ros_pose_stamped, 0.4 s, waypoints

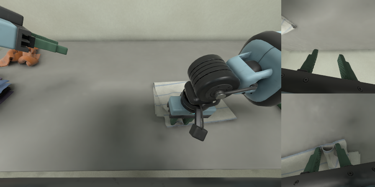R 383 -137 18, 1 0 -100, -1 100 0, 37. L 537 252 210, 58 -47 -67, 63 78 0, 51. Base. Head 0 52. Camera 228 0 371, 62 0 -78, 0 -100 0
right_pose: {position: {x: 0.3829, y: -0.1370, z: 0.0183}, orientation: {x: -0.005, y: 1.000, z: 0.001, w: 0.004}}
right_gripper: {position: 0.0371}
left_pose: {position: {x: 0.5372, y: 0.2518, z: 0.2101}, orientation: {x: 0.304, y: 0.861, z: -0.137, w: 0.383}}
left_gripper: {position: 0.0505}
base: {forward: 0.0000, left: 0.0000, turn_left: 0.000}
head: {pan: -0.001, tilt: 0.900}

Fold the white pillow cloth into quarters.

right_pose: {position: {x: 0.3828, y: -0.1372, z: 0.0185}, orientation: {x: -0.005, y: 1.000, z: 0.001, w: 0.004}}
right_gripper: {position: 0.0271}
left_pose: {position: {x: 0.5372, y: 0.2518, z: 0.2100}, orientation: {x: 0.304, y: 0.861, z: -0.137, w: 0.383}}
base: {forward: 0.0000, left: -0.0002, turn_left: 0.000}
